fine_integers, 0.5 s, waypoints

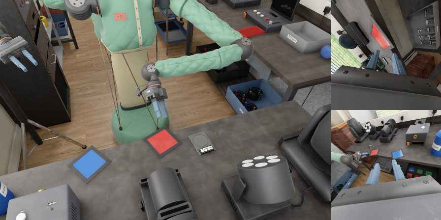R 533 -464 287, 76 54 -38, 54 -83 -10, 34. L 738 5 52, 84 0 -54, -41 66 -63, 36. Camera 1395 -175 788, -67 20 -72, 30 95 -2
53259,-46434,28687,-22465,-5867,-14649,3429,73780,484,5201,-8959,19958,-4887,3592

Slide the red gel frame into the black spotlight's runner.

53267,-46426,28675,-22466,-5873,-14647,3429,72255,1286,3118,-10073,16669,-9295,3592
